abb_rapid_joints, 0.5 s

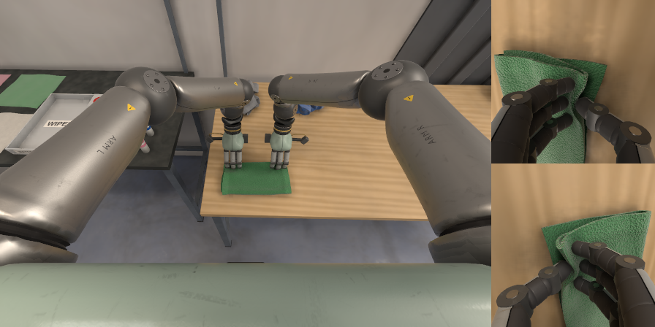R joints 88 8 -126 58 -68 32 -37, 547 -125 835, -33 1 -95, -95 2 33, 8, tips 0 -11 144, 23 8 146, 0 15 147, -23 6 147. L joints 87 -6 -132 48 -66 40 -35, 548 45 834, -33 1 -94, 94 -3 -33, 7, tips 0 12 144, 23 -7 146, 0 -13 147, -23 -6 146. Torso joints 785. Base. Head 0 57. Camera 127 -1 1498, 54 0 -84, 0 -100 0
T_ROB_R: MoveAbsJ [88.0,7.5,-126.5,58.2,-68.1,32.2,-37.0], vmax, fine, tool0;
T_ROB_R: g_MoveTo 8.2;
T_ROB_R: Set_thumb [0.0,-11.4,144.1];
T_ROB_R: Set_index [23.0,7.7,146.1];
T_ROB_R: Set_middle [0.0,14.5,147.1];
T_ROB_R: Set_ring [-23.0,6.4,146.7];
T_ROB_L: MoveAbsJ [87.0,-6.0,-132.0,47.9,-66.5,40.3,-35.1], vmax, fine, tool0;
T_ROB_L: g_MoveTo 7.3;
T_ROB_L: Set_thumb [0.0,12.2,143.8];
T_ROB_L: Set_index [23.0,-7.4,146.2];
T_ROB_L: Set_middle [0.0,-12.8,146.8];
T_ROB_L: Set_ring [-23.0,-6.2,146.2];
Set_torso [785.4];
Set_base [0.0,0.0,0.0];
Set_head [0.0,57.3];

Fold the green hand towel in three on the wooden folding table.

T_ROB_R: MoveAbsJ [90.0,10.6,-124.1,64.0,-66.7,26.9,-34.0], vmax, fine, tool0;
T_ROB_R: g_MoveTo 55.4;
T_ROB_R: Set_thumb [0.0,-37.4,145.1];
T_ROB_R: Set_index [23.0,35.7,146.9];
T_ROB_R: Set_middle [0.0,35.5,147.1];
T_ROB_R: Set_ring [-23.0,36.2,146.4];
T_ROB_L: MoveAbsJ [89.3,-2.4,-127.9,54.9,-65.5,33.1,-31.7], vmax, fine, tool0;
T_ROB_L: g_MoveTo 54.9;
T_ROB_L: Set_thumb [0.0,37.2,144.9];
T_ROB_L: Set_index [23.0,-36.1,146.3];
T_ROB_L: Set_middle [0.0,-35.5,146.1];
T_ROB_L: Set_ring [-23.0,-35.6,146.0];
Set_base [0.1,-0.1,0.0];
